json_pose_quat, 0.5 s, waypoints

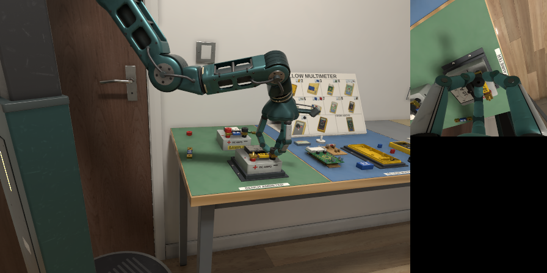R 367 -400 84, 0 1 -100, -100 6 0, 18, tips 0 -17 152, 14 8 152, -16 9 152. Base. Camera -276 -637 352, 74 58 -34, 62 -78 3
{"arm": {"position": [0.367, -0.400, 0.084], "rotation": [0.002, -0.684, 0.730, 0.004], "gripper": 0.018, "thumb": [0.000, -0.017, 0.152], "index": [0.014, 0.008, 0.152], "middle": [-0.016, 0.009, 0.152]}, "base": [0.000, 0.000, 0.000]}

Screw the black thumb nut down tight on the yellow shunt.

{"arm": {"position": [0.367, -0.400, 0.085], "rotation": [0.000, -0.383, 0.924, 0.000], "gripper": 0.002, "thumb": [0.000, 0.004, 0.141], "index": [-0.011, -0.006, 0.135], "middle": [0.010, -0.006, 0.135]}}
